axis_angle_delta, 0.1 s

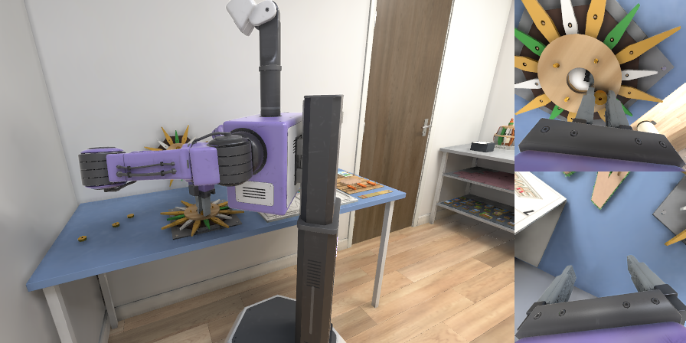R 400 -320 77, 0 0 -100, 4 100 0, 94. L 314 10 46, -1 0 -100, -95 31 1, 23. Base. Camera -176 722 455, 34 -89 -29, -94 -35 -2

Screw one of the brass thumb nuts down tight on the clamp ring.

right position: 0.0 0.0 0.0; rotation: -1.00 -0.02 0.05 0.1
left position: 0.0 0.1 0.0; rotation: 0.02 0.01 1.00 0.5; gripper: 3.3
base: 0.0 0.0 0.0
